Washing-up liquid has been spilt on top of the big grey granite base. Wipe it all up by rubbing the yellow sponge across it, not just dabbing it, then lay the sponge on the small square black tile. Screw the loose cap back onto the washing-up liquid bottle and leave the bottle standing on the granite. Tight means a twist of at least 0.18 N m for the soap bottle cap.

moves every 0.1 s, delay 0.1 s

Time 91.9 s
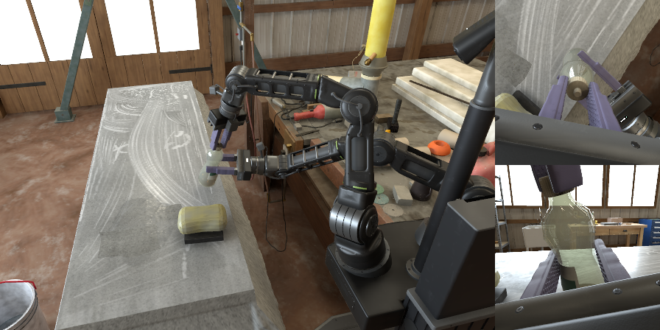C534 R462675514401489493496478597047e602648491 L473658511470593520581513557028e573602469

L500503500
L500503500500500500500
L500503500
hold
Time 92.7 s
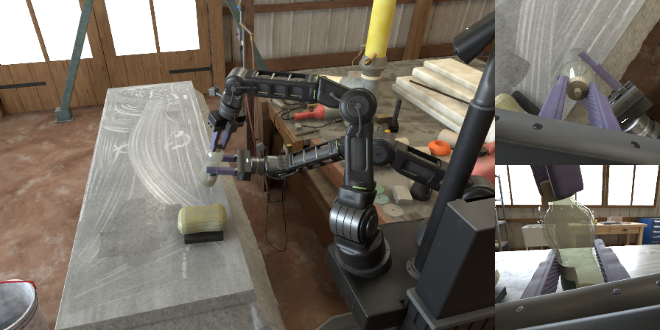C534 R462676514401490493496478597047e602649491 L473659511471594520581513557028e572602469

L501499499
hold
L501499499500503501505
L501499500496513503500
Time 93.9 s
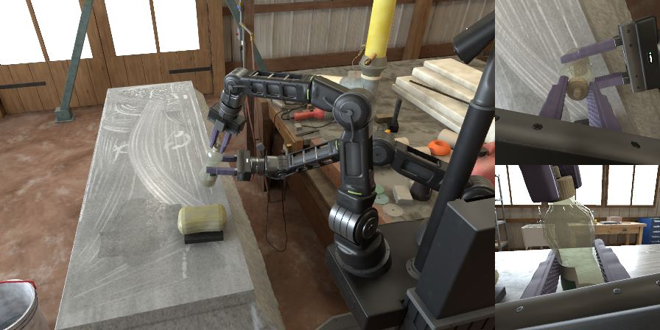C534 R462676514401489494496478597047e602649491 L472659511471594520575535444028e566597454

L501499500488541509500
L501499500488541509500
L501499499488541509500
L501499499488541509500e486500483
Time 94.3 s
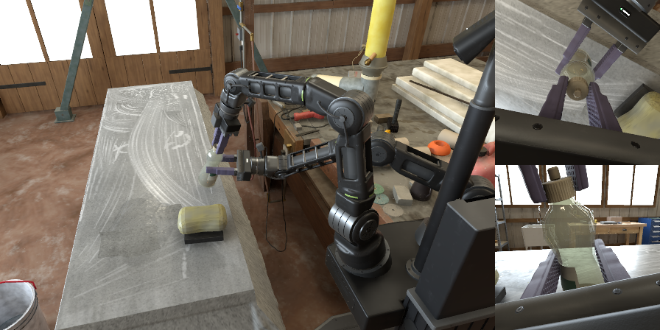C534 R462676514401490494496478597047e602649491 L472659511471594519522526406028e561596448

L501500500488541509500
L501500500488541509500
L501499500489541509500
L501499500489541509500
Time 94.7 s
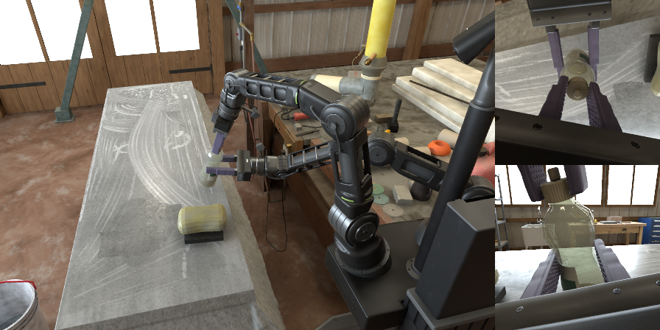C534 R462676514401490494496478597047e602649491 L472659511471594520458506409028e557597442

L501499500488541509500
L501499500488541509500e491501492
L501499500488541509500
L501499500488541509500
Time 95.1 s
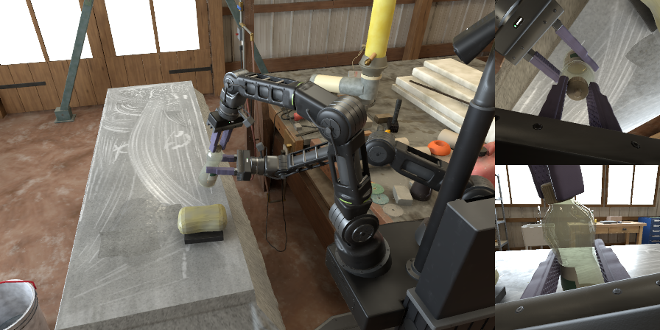C534 R462676514401490494496478597047e602648491 L472659511471594519414483453028e554597439

L501499500488541509500
L502499500488541509500
L502499500488541509500
L501499500488541509500
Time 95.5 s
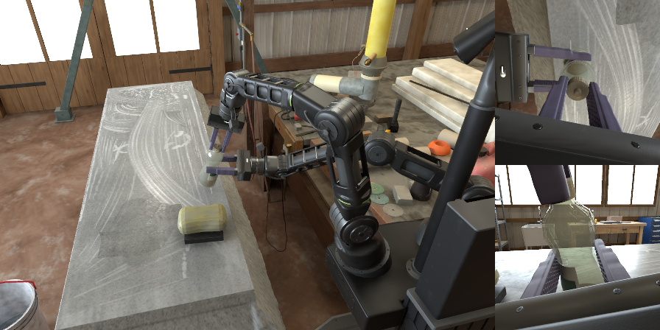C534 R462676514401490494496478598047e602648491 L472659511471594520407467517028e553597438

L501499500488540509500e500500501
L501499499489537508500
L502499499491533507500
L502499499492528506500
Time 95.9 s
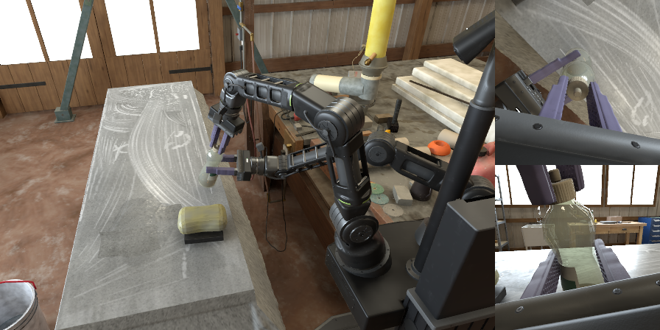C534 R462676514401490494496478598047e602648491 L472659511471594520436465568028e553597438

L502499500493524506500
L501499500494522505500
L501499499495518504500
L501499499497511503500
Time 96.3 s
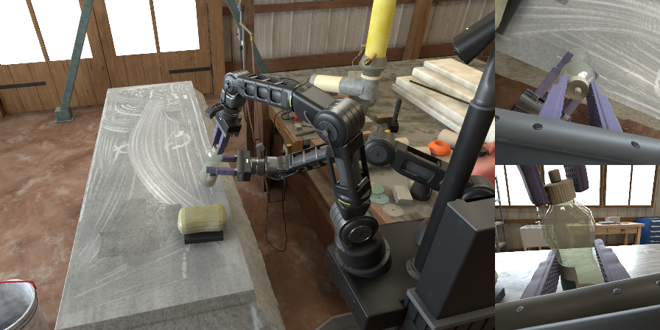C534 R462676514401490495497478598047e602648491 L472659511471594520463469588029e553597438

L501499499
hold
hold
L500499499495515504500
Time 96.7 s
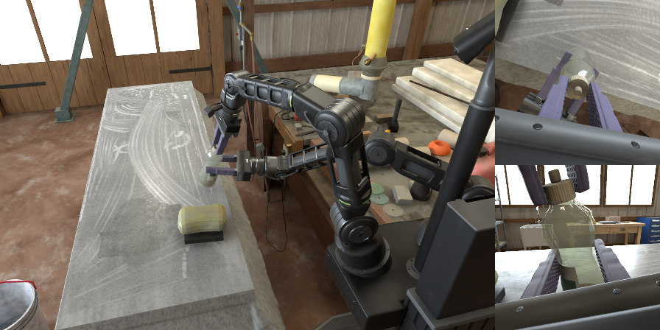C534 R462676514401490495497478598047e602648491 L472660511471593521465470589029e553597438

L501499499492526506500e499500503
L501499500494518504505
L502499499498507502500
L501499499
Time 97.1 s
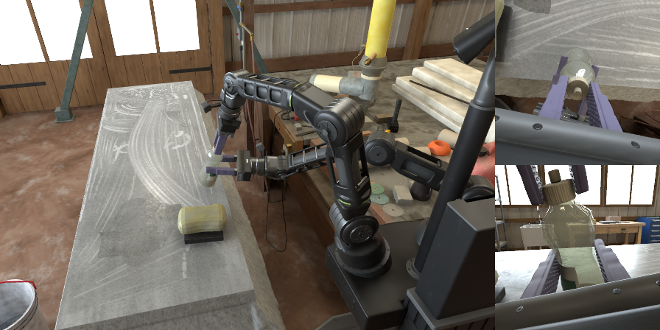C534 R462676514401490495497478598047e602648491 L472660511471594520489476596028e553597438

hold
R502499499500498500500 L501499500500501500505
hold
hold
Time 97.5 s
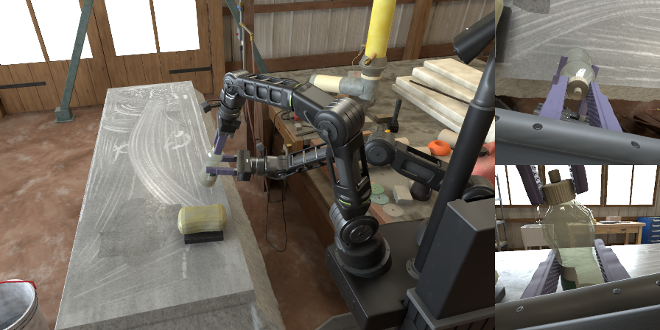C534 R462676514401490494496478598047e602649491 L472660511471594520489476596028e553597438

R502498498
hold
hold
L501499499500501501518
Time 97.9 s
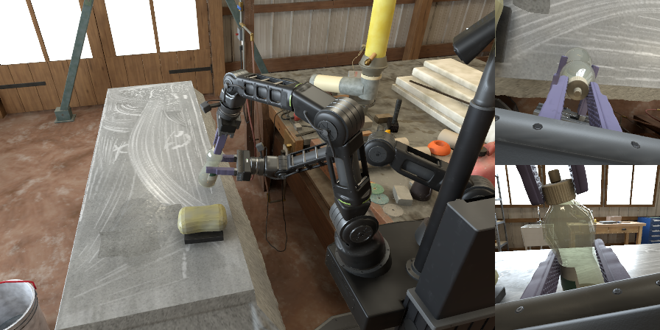C534 R462676514401490494496478598047e602649491 L472659511471594520489476596028e553597438

hold
hold
hold
hold
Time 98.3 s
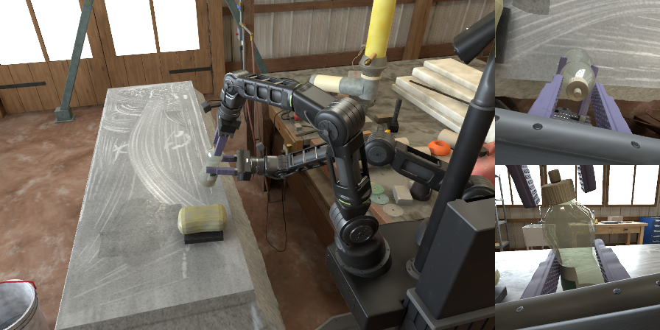C534 R462676514401490493495478597047e602649491 L472660511471593520490476597046e553597438

hold
L503497499
L504493498
L504487495
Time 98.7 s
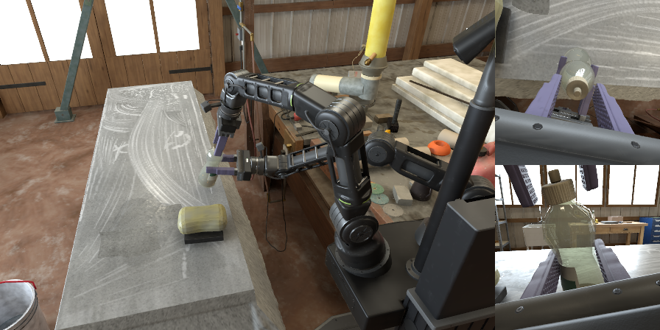C534 R462676514401490493495478597047e602649491 L473658511471593520490476597046e554597438

R501499500500501500500 L503482492500500501500
R499500501499501498500 L498482487502500503534
R497501503497501496500 L490487480504500504500e520497502
R496501505495501494500 L482491474505500506500e520497503
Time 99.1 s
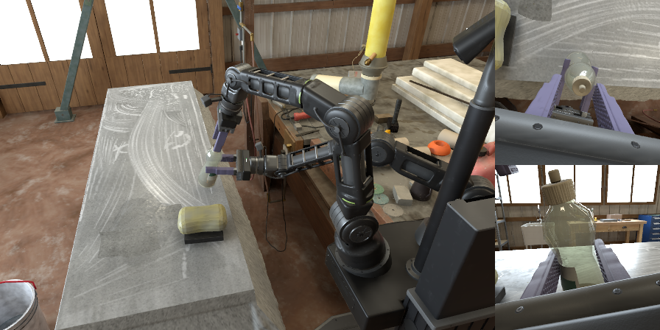C534 R460677515400494495496482598047e602649491 L470651504466591524491472596046e561596439

R495502506494502492500 L478493471505500507500e517498500
R495502506494502492500 L477494471505500508500e514499500
R495502506495502492500 L478494472505500508500e512500503
R495502507494502492500 L482495477504500507500e510500509
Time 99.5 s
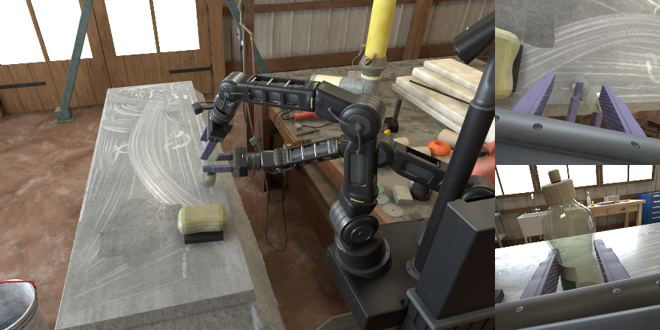C534 R457679518400507497496491600047e601650490 L459649492456584531495464593078e568595440

R495502507494502493500 L488496484503500505500e507500511
R495502507495502493500 L494497491e503500508
R496503505496502494500 L499499496e500500504
R498503502497501497500
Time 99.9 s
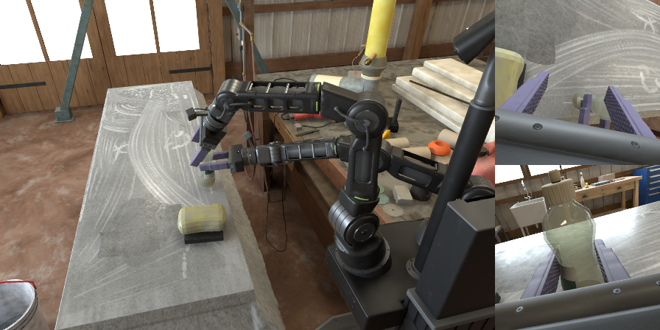C534 R455680521401516499498498600047e599655489 L456649488453582532497462592080e570595443

R500504500498501499500 L502499499
R502504499499500500540
R502501499500500500500
hold
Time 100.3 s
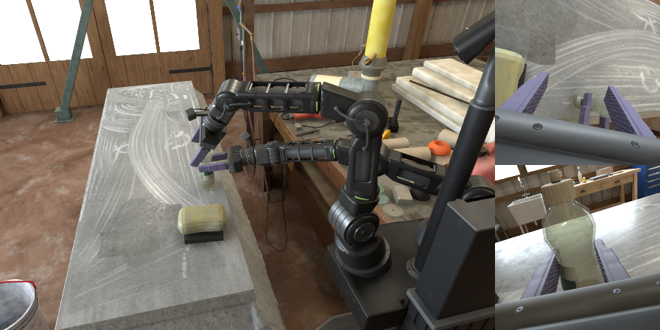C534 R454682521401517499499500600050e599657489 L457649488453582532497462592080e570595443

hold
hold
hold
hold
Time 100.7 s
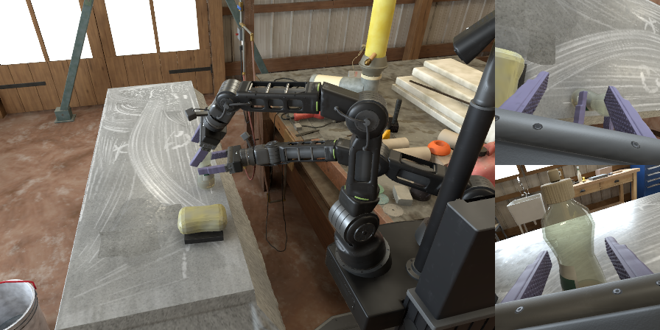C534 R454682521401517499499500600086e599657489 L457649488453582532497462592080e570595443

hold
hold
R507494499
R513488499
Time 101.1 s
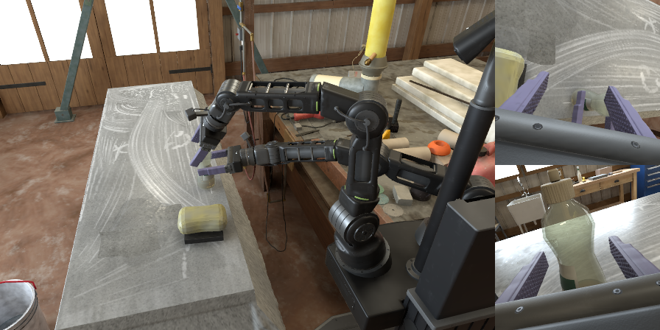C534 R455681521401517499499500600087e599655489 L456649488454582532497462592080e570595443

R522480499
R529475499
R532472498
R532472498
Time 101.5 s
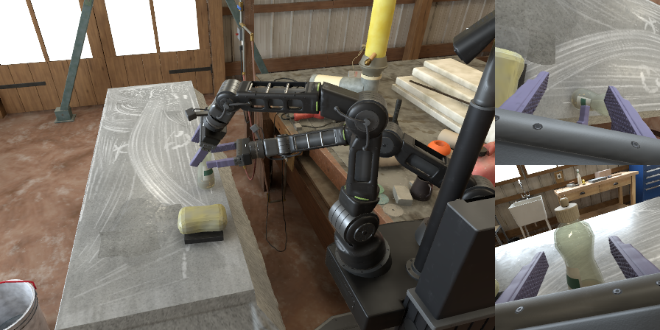C534 R466671522401517500499499600087e608635491 L457649488454582532497462592080e570595443

R531472499
R530474500e523470495
R524479499
R516486499
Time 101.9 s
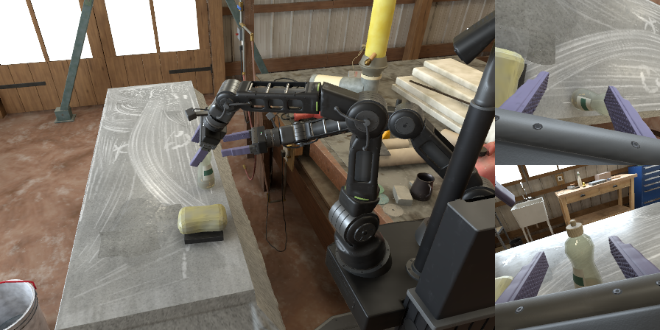C534 R478660522401517499499500600087e619621489 L457649488454582532497462592080e570595443

R508493499
hold
L501499499
hold
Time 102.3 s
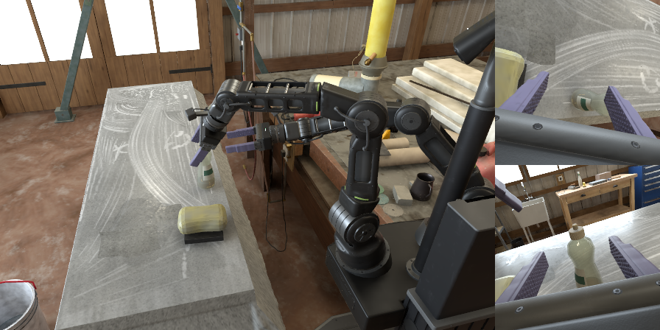C534 R480659522401517499499500600087e620620489 L457649488454582532497462592080e570595443

hold
hold
hold
hold
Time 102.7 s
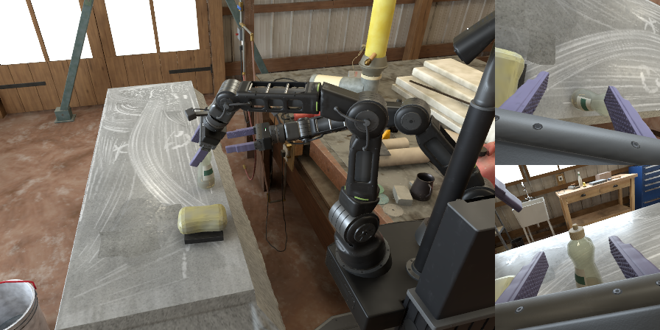C534 R480659522401517499499500600087e620620489 L456649488453582532497462592080e570595443

hold
hold
hold
hold
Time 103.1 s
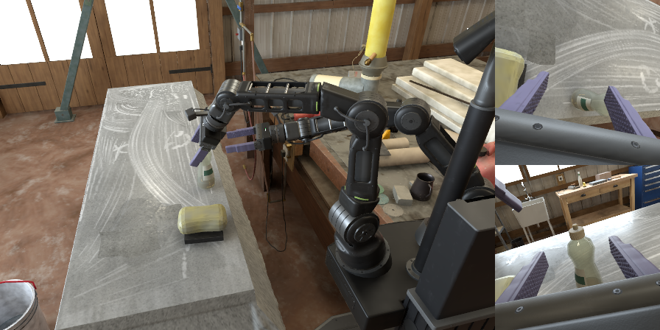C534 R480659522401517499499500600087e620620489 L457649488453582532497462592080e570595443

hold
hold
hold
hold
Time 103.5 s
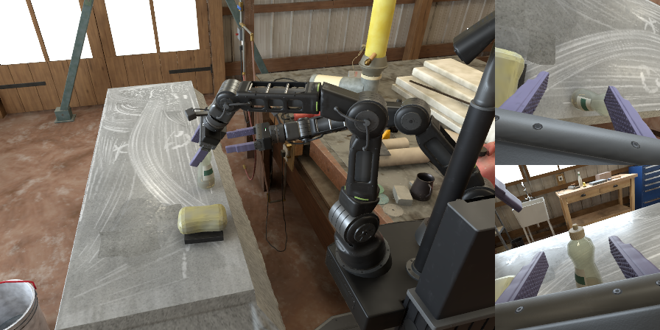C534 R480659522401517499499500600087e620620489 L457649488453582532497462592080e570595443

done
